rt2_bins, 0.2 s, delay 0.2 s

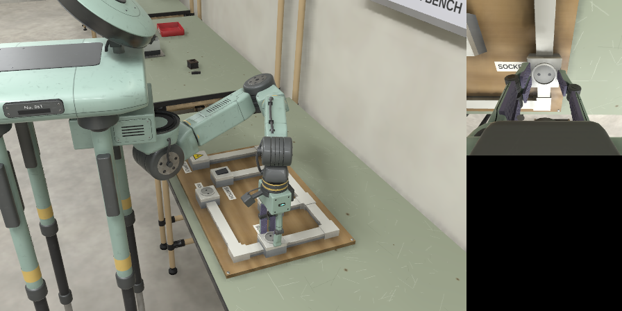R 495 -231 64, 0 0 -100, 18 -98 0, 46. Base. Camera 219 -1154 876, 16 84 -52, 98 -18 0

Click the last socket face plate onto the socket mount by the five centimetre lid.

0 128 128 148 129 127 128 71 128 128 128
